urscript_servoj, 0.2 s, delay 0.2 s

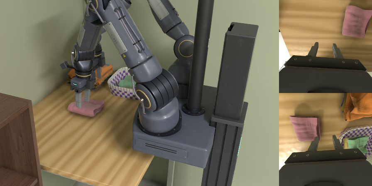R joints -10 44 -5 100 -31 44 30, 478 -173 129, 0 -8 -100, 1 -100 8, 48. L joints -29 42 -9 112 -26 33 39, 417 66 143, 7 0 -100, -9 -100 0, 48. Torso joints 551. Base. Camera -229 1159 866, 30 -83 -48, -93 -36 3
servoj([-0.1747, 0.7609, -0.0869, 1.7446, -0.5416, 0.7622, 0.5164]) # right
rq_move(145) # right
servoj([-0.5060, 0.7256, -0.1609, 1.9512, -0.4541, 0.5769, 0.6728]) # left
rq_move(143) # left
set_torso([0.551])
set_base([0.000, 0.000, 0.0000])

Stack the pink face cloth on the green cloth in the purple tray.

servoj([-0.3549, 0.9463, -0.1190, 1.6413, -0.5466, 0.7764, 0.7170]) # right
servoj([-0.3817, 0.5566, -0.2248, 2.1389, -0.5463, 0.4751, 0.5280]) # left
rq_move(132) # left
set_base([0.000, 0.000, 0.0001])
